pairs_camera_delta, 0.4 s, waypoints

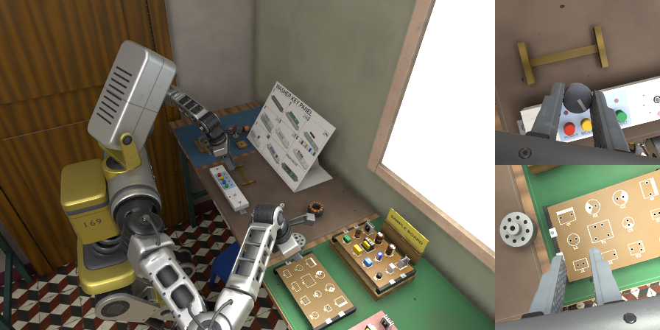R 131 246 952, 40 59 70, 37 60 -71, 25. L -65 -4 1328, 34 71 62, 3 65 -76, 28. Base. Camera 932, 0 -77 -64

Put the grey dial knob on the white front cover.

R: position x=+0 y=+0 z=+0 | L: position x=+13 y=+68 z=-65 rotation rx=-0.8 ry=+13.2 rz=+9.7 grip=-3 | base forward=+0 left=+0 turn_left=+0.0
